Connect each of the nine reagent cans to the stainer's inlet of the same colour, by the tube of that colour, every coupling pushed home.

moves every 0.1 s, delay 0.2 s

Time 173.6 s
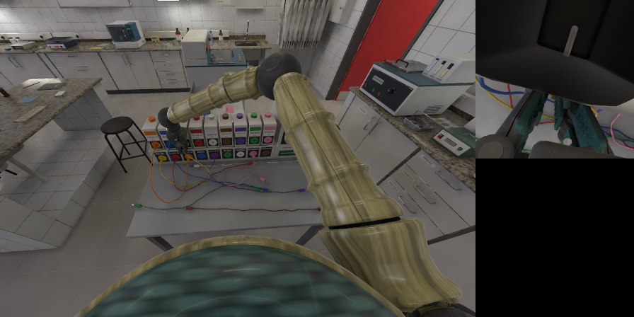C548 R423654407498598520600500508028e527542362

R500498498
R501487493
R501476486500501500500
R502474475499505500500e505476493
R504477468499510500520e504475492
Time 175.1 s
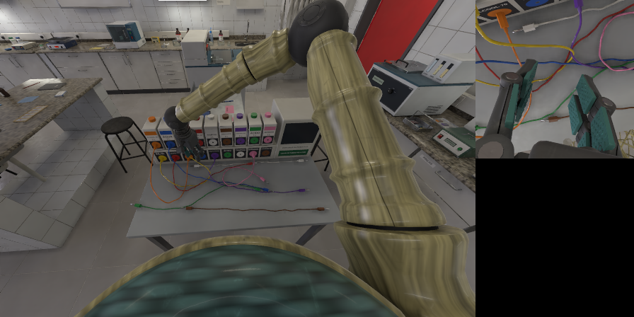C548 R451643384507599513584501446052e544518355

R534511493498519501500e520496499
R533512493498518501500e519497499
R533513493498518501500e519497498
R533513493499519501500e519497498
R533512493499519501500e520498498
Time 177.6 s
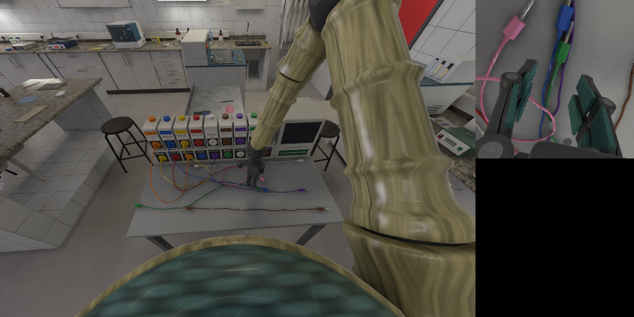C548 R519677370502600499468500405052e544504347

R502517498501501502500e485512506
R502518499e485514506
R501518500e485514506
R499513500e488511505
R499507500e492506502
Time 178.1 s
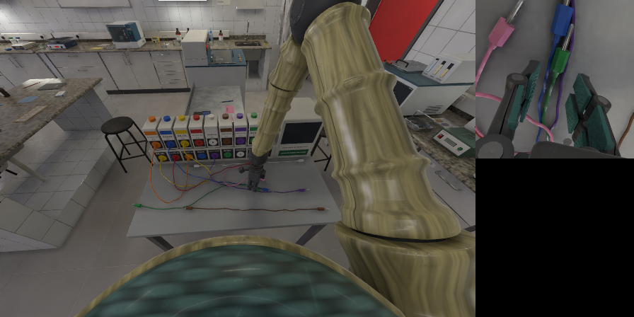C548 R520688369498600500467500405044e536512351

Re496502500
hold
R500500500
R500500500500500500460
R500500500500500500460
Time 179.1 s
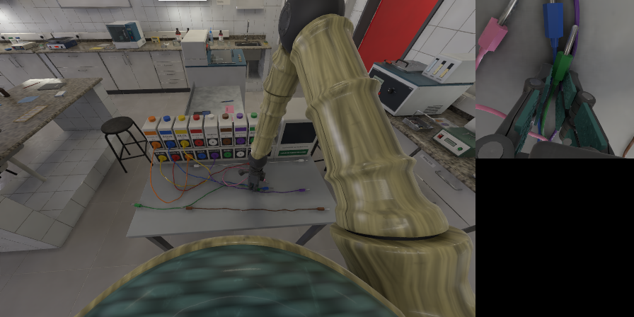C548 R520690369499600501467500406017e534513351

hold
R500491500
R500481500500498500500e505483491
R500474500500493500500e507478488
R500473499500488500500e511478488
R500476500500484500500
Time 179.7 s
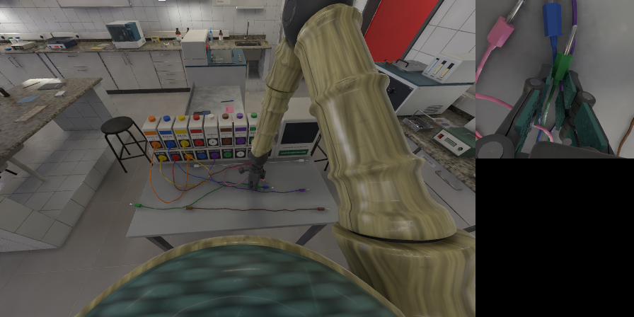C548 R520683369499600501472500404017e535507348

R499480501500482500500
R497482502499482500500
R494483503499482499500
R490486505500481499500
R486489507500481500500
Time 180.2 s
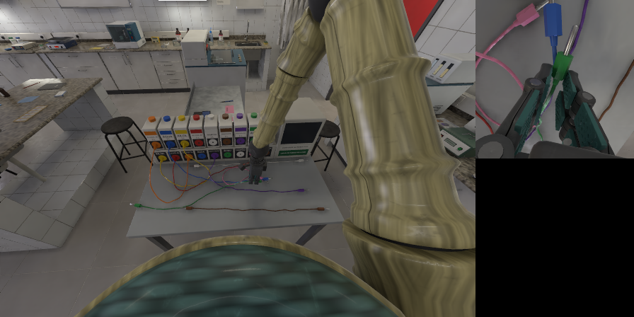C548 R518671370499600500508500400017e544499343

R484492508500481500500
R485495509500482500500e510504503
R484496509500482500500e511506505
R483497509500481500500e509507506
R483498508500481500500e507508506
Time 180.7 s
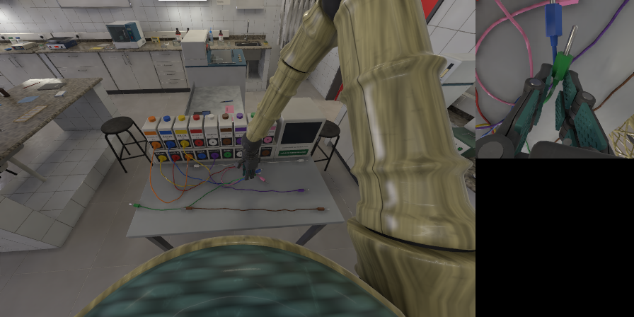C548 R510667374500600499542500409017e549499344

R483499509501482501500e507509506
R484499509501482501500
R483500509500481500500
R483501509500481500500
R483501510500482500500
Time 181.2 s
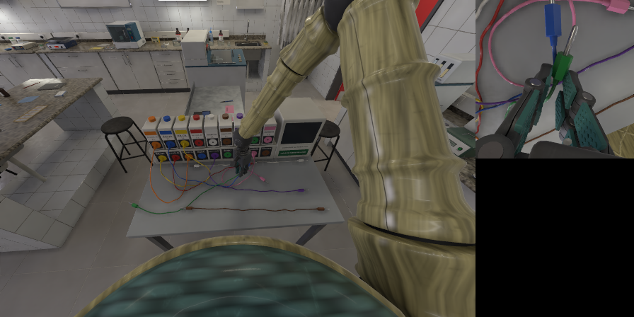C548 R501667379499600499569500428017e552504348

R484501510500482500500e506515509
R485501510501481500500e506513508
R485502510501481500500e505514508
R485503511500482500500e503516509
R486504512500482500500e503517509
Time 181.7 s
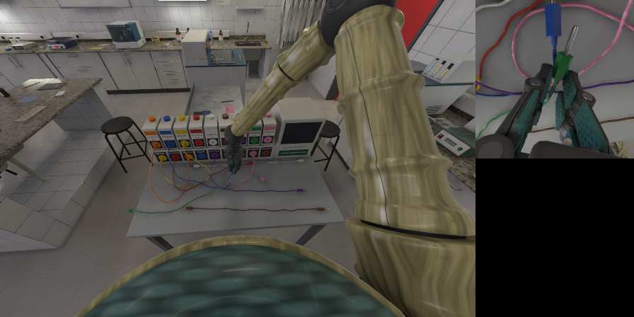C548 R493668385500600500590500456017e555512352

R487505513501481501500
R488507514501481501500
R490508514500482500500
R492509514500482500500
R493510514501483500500e504520509
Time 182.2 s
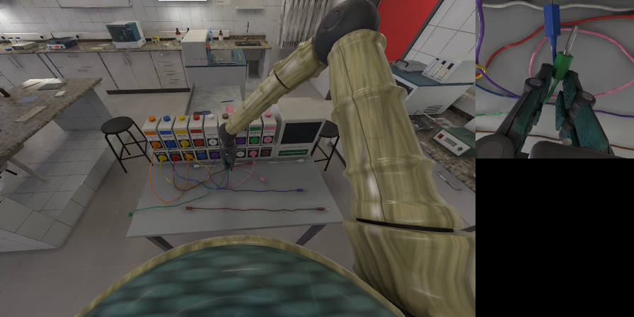C548 R486671392500600499600500491017e556522357

R496512515501489500500
R498513515
R499509510
hold
hold
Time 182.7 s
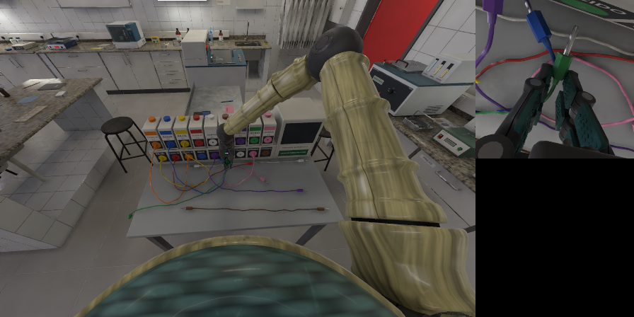C548 R484678399500600500600500507016e557532361

hold
hold
hold
hold
hold
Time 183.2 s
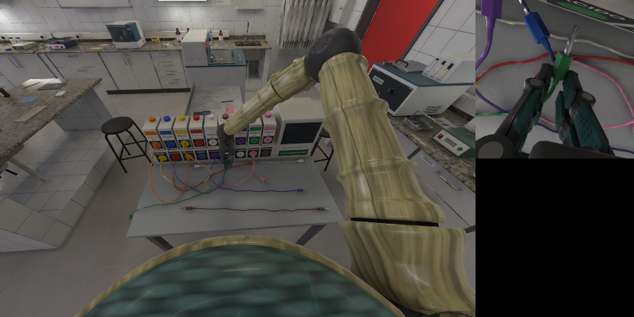C548 R484677399500600500600500507016e557531361

hold
hold
hold
R500500504
R501500509
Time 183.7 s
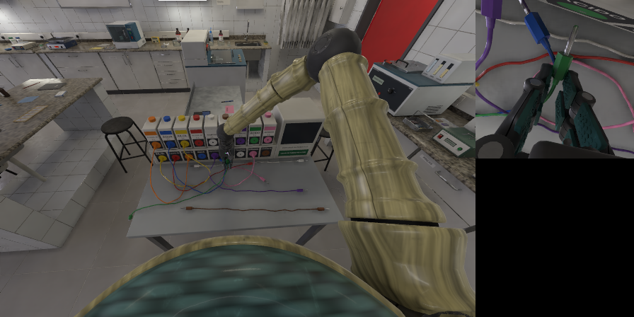C548 R484677399500600500600500507016e557531361

R500500511
R499500512
R499500512501499500500
R500500510504500500500
R500501506508500500500e489490496
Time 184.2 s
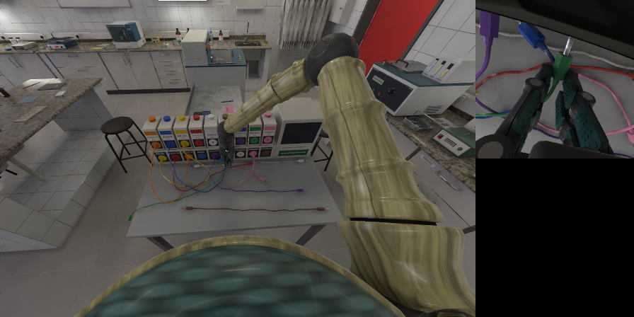C548 R484678405500600500600500508016e557534362

R499501504512500501500e480480492
R499501504515500501500e468473489
R499500505514500501500e461473487
R499498510e476485492
R499496515504500500500e494497498
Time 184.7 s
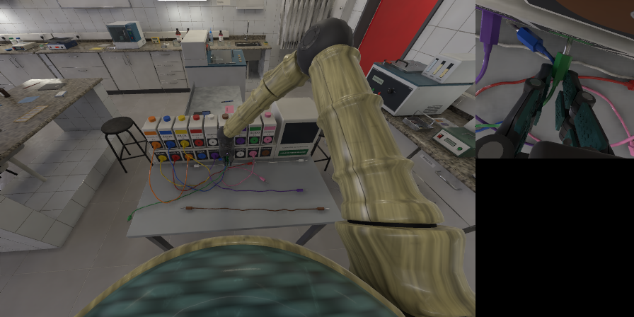C548 R484678406499598520600500508017e545524358

R499497520e503505503
R499497524e503506503
R499497520e499502501
Re494497498
hold
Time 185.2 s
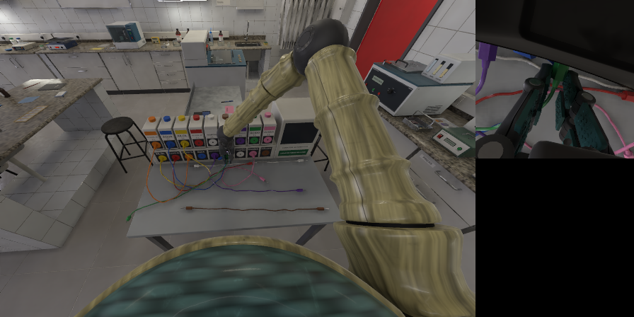C548 R483678411499598519600499508016e547528360

hold
hold
hold
hold
hold
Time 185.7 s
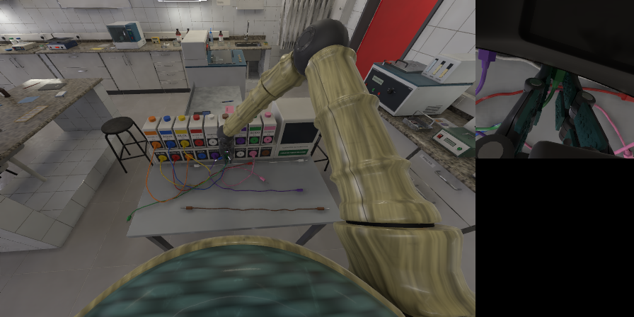C548 R483678411499598519600499508016e547527360

hold
hold
R499497509
R500497503
R500497501
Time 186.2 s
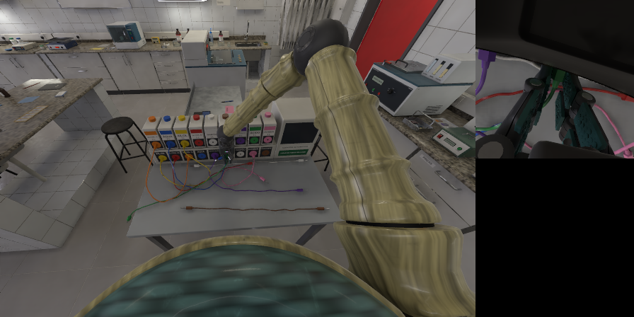C548 R483678410499598519600500508016e546527359

R500496500502501500516
R500496500
R500497500502500500500
hold
R499498498
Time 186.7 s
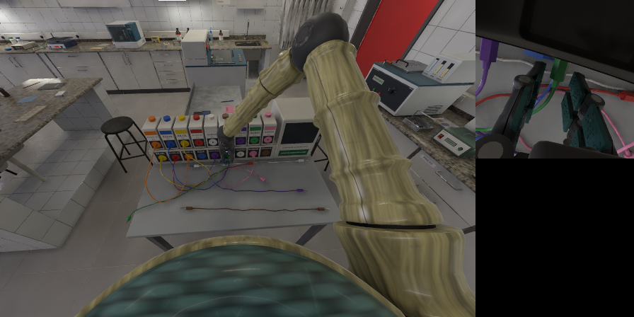C548 R483677410499598521600500508033e544524358

R501488494
R501476487
R501468474497503500500e513473488
R498469462493506500520e518476489
R487480458491507500500e508486493
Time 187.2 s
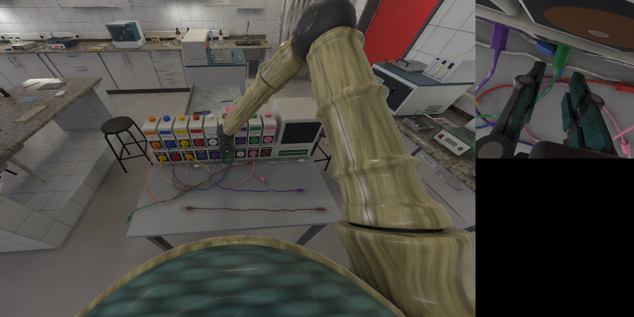C548 R484667401499598519600500505033e546516354

R476491460490507500500e497497498
R474498469491506500500e494504502
R479500479494505500500e494507503
R489501489496503500500e497506503
Re500503502
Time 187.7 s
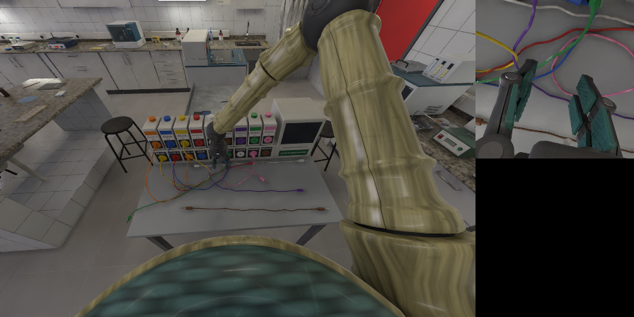C548 R474663385501600507600500494053e545512352

hold
hold
R503509500499507500464
R507518500498513501500
R507522500498515501500e496512506
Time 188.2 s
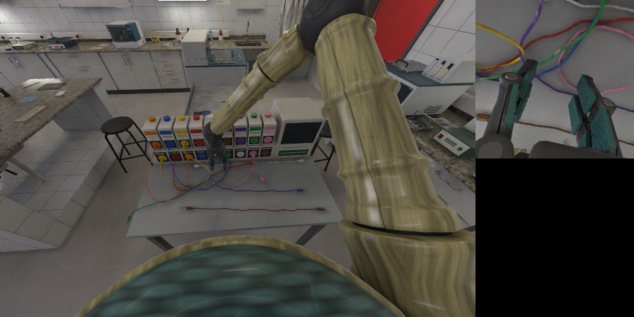C548 R474666385501600504599500486036e544514353

R507521501498516500500e496512506
R508521500498516500500e496513506
R507521501499515501500
R506526504499509501500
R503529507
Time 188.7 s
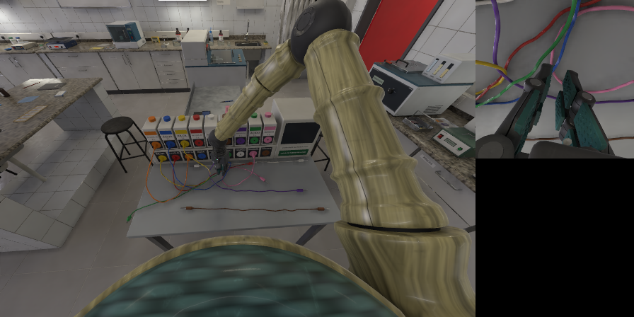C548 R478677385500600500592500461017e542521356

R501526508
R500519507e496517506
R500512504e498511504
R501507501e498506502
R500504500e498502501
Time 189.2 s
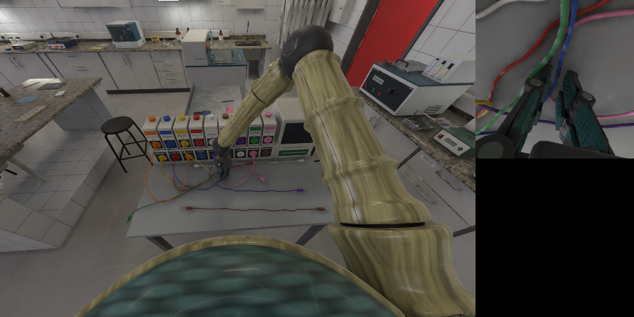C548 R479689388500600500591500459017e539531360

Re499501500
hold
R500500500500500500484
R500500500
hold
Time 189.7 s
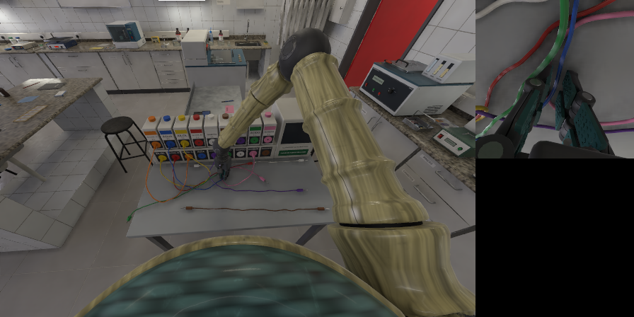C548 R479690388500600500591500459016e539531360

hold
hold
hold
hold
hold
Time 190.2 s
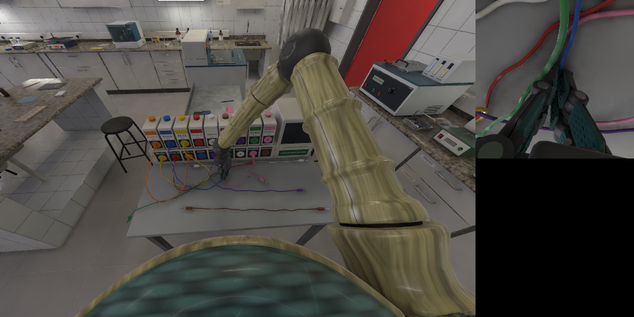C548 R479690388500600500591500459004e539531360

hold
hold
hold
hold
hold
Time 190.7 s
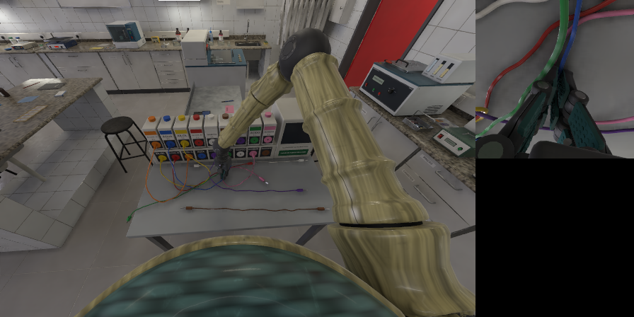C548 R479690388500600500591500459004e539531360

hold
R501493497
R503486494
R506478490500497500500
R509474487500494500500e515477492
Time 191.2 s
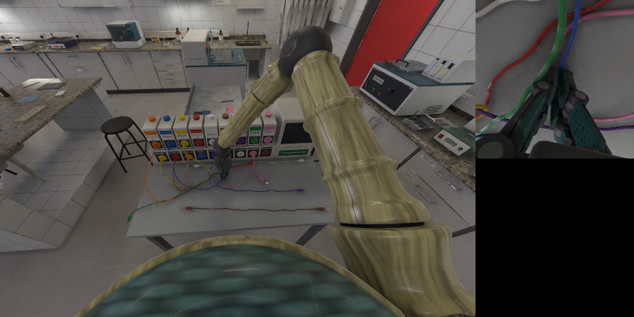C548 R480686387500600500591500459004e539528359

R511475482500492500500e517478492
R512480478500491500500
R513483476499491500500
R514487474499491499500
R514493472500491499500e503483491
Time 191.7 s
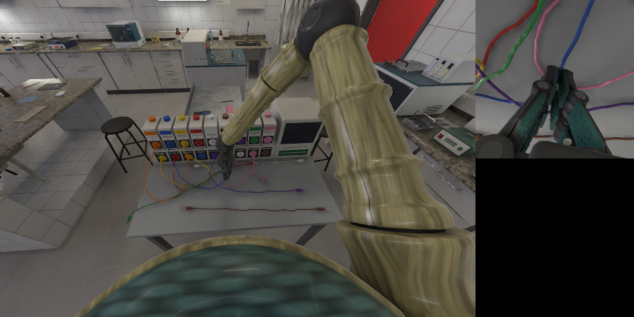C548 R486675377499600500596501473004e546515354

R512499470500491500500
R509507470499491500500
R507512472499491499500
R505517473500491499500e474502498
R504521476500491500500e468505498
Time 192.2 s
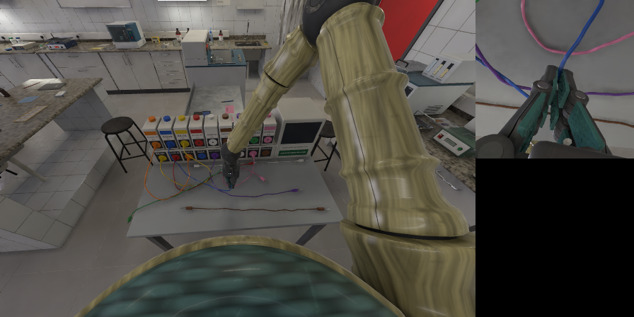C548 R492676361500600500599500489004e542509350

R503525479500493500500e461509498
R502526483500496500500e457511497
R501521488500498500500e466511498
R501514493
R501507496
